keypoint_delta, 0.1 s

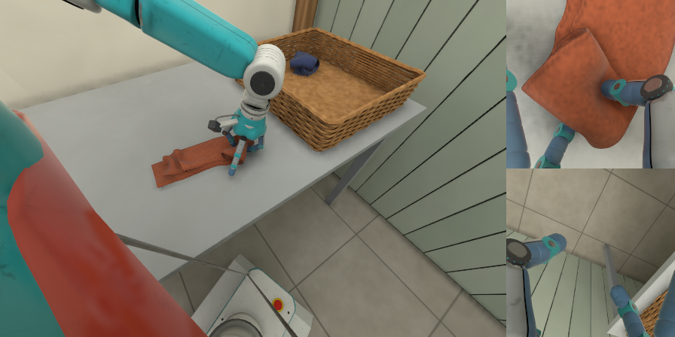R 388 124 43, 0 100 0, -25 0 97, 60, tips 0 -37 124, 96 0 109, 0 36 123, -92 0 112. L -31 365 334, -25 97 7, -94 -25 24, 25, tips 0 21 120, 92 0 112, 0 -17 118, -94 0 111. Base. Head 37 54. Camera 383, 0 81 58, 100 0 0

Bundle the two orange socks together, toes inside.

R500500500499500504501500496i500500500m500500500r496500496 L500501500520504495473493507t500483493i495500503m500521489r505500504 B500500500
